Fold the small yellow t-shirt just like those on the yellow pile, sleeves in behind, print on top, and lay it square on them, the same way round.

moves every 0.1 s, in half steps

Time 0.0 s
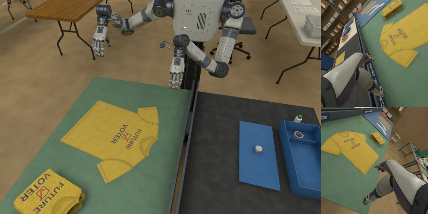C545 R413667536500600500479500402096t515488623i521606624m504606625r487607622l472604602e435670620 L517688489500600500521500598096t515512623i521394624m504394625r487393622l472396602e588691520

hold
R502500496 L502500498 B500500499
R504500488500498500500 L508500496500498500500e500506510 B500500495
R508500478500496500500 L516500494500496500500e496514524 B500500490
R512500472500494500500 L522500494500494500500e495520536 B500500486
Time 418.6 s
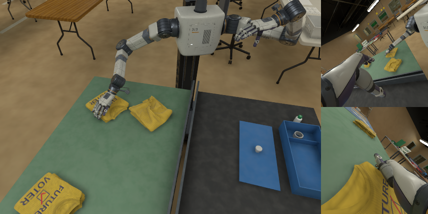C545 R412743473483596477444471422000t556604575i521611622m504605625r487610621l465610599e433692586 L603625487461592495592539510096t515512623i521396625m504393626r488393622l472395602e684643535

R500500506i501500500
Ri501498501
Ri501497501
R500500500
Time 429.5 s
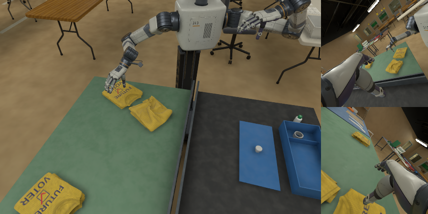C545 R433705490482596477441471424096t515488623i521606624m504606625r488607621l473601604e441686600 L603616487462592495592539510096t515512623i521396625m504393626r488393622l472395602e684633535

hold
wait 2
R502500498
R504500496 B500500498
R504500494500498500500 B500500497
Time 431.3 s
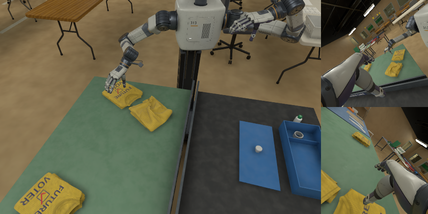C545 R433705490482596477442471424096t515488623i521606624m504606625r488607621l473601604e436686599 L594615484461592499592539502096t515512623i521396625m504393626r488393622l472395602e679633525

R524500472500494500500 B500500484
R526500470500492500500 B500500483
R528500468500492500500 B500500483
R529500466500492500500 B500500482
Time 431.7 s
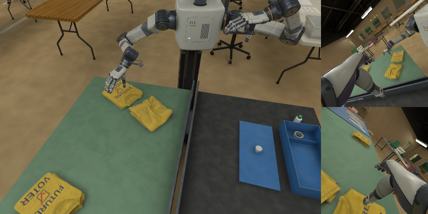C545 R433705490482596478442471424096t515488623i521606624m504606625r488607621l473601604e433685599 L587615482461592501592539497096t515512623i521396625m504393626r488393622l472395602e675633519

R529500464500492500500 B500500481
R531500464500490500500e483490462 B500500480
R531500462500490500500e483490460 B500500480
R533500462498490500500e485492458 B500500479
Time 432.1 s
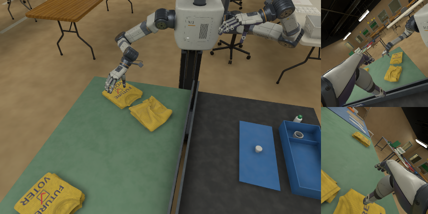C545 R433705490482596477442471424096t515488623i521606624m504606625r488607621l473601604e430683598 L580615480461592503592539491096t515512623i521396625m504393626r488393622l472395602e670633512

R535500461500492498500 B500500479
R535500459500490498500 B500500478
R535500457500490500500 B500500478
R535500457500490500500e493502454 B500500477
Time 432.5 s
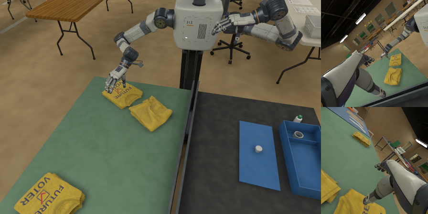C545 R433705490482596478442471424096t515488623i521606624m504606625r488607621l473601604e428684597 L572615479462592506591539485096t515512623i521396625m504393626r488393622l472395602e665633504

R537500457500490500500e497506452 B500500476
R537500457500490500500e501510454 B500500476
R539500455500490500500e505518452 B500500477
R539500453498490500500e507520452 B500500476
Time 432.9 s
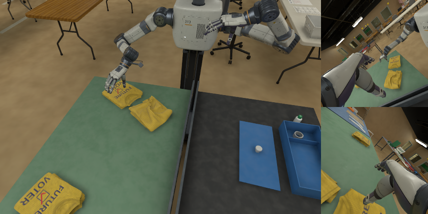C545 R433705490482596478442471424096t515488623i521606624m504606625r488607621l473601604e429685597 L564615478462592509590539478096t515512623i521396625m504393626r488393622l472395602e658633497

R539500453498488500500 B500500475
R539500455500488500500 B500500475
R539500455500488500500 B500500476
R541500453500488500500 B500500475
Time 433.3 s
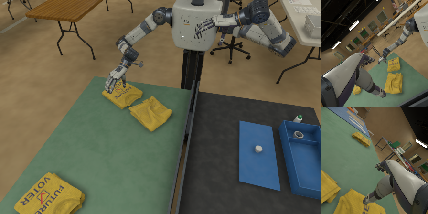C545 R433705490482596477442471424096t515488623i521606624m504606625r488607621l473601604e431690596 L555615478463592512588539472096t515512623i521396625m504393626r488393622l472395602e650633489

R539500453500490498500 B500500475
R539500453500490498500 B500500475
R539500455500490500500 B500500476
R539500455500490500500 B500500476
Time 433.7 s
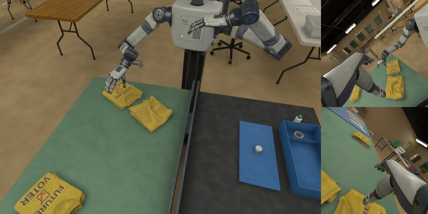C545 R433705490482596478442471424096t515488623i521606624m504606625r488607621l473601604e434694596 L546615478464592514585539465096t515512623i521396625m504393626r488393622l472395602e642633482

R539500455500488500500 B500500476
R537500455498488500500e509506458 B500500476
R537498455498490500500 B500500477
R537500457500490500500 B500500477
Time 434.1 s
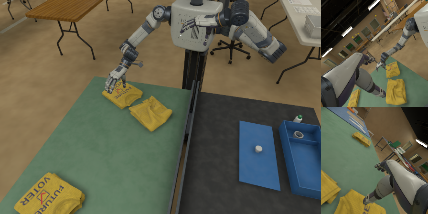C545 R433705490482596477442471424096t515488623i521606624m504606625r488607621l473601604e437696595 L537615479465592517582539459096t515512623i521396625m504393626r488393622l472395602e633633477

R539500457500490500500 B500500477
R535500459500490500500 B500500477
R535500459500490500500 B500500478
R535500459500490500500 B500500478
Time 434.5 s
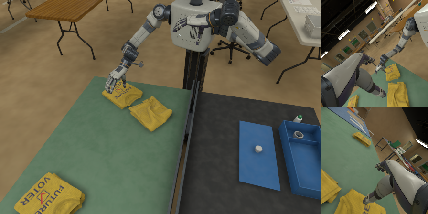C545 R433705490482596477442471424096t515488623i521606624m504606625r488607621l473601604e440698595 L529615481466592519579539453096t515512623i521396625m504393626r488393622l472395602e625633471

R533500460500492500500 B500500479
R531500464500492500500 B500500480
R531500464498492500500 B500500481
R531500466498492500500 B500500481
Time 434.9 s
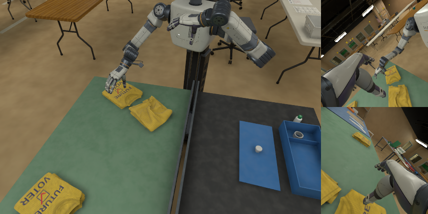C545 R433705490482596477442471424096t515488623i521606624m504606625r488607621l473601604e442699595 L522615483468592521576539448096t515512623i521396625m504393626r488393622l472395602e617633467

R530500468500492500500 B500500482
R528498468500492500500 B500500483
R526500468500492500500e504496474 B500500483
R526500470500492500500 B500500484
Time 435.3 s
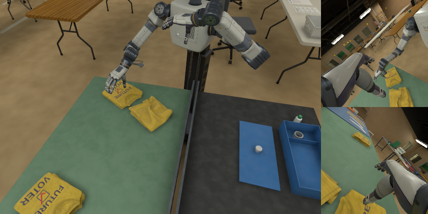C545 R433705489482596477442471424096t515488623i521606624m504606625r488607621l473601604e444699595 L517615485469592523574539445096t515512623i521396625m504393626r488393622l472395602e610633464

R524500474500494500500 B500500485
R522500476500494500500 B500500486
R520500476500494500500 B500500487
R520500478500494500500 B500500488
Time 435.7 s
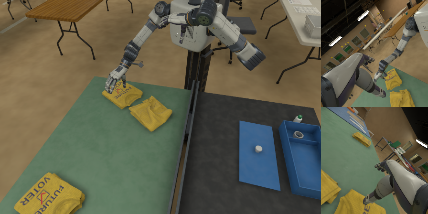C545 R433705489482596477442471424096t515488623i521606624m504606625r488607621l473601604e445699595 L512615487470592524571539441096t515512623i521396625m504393626r488393622l472395602e604633462

R520500478500494500500 B500500489
R516500482 B500500490
R514500484500496500500 B500500491
R514500486 B500500492
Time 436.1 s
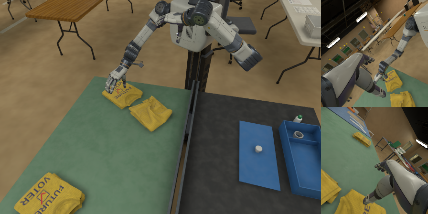C545 R433705489482596477442471423096t515488623i521606624m504606625r488607621l473601604e447699595 L509615488471592525569539439096t515512623i521396625m504393626r488393622l472395602e600633461

R512500486 B500500493
R510500488500498500500 B500500494
R508500490 B500500495
R506500494500498500500 B500500496
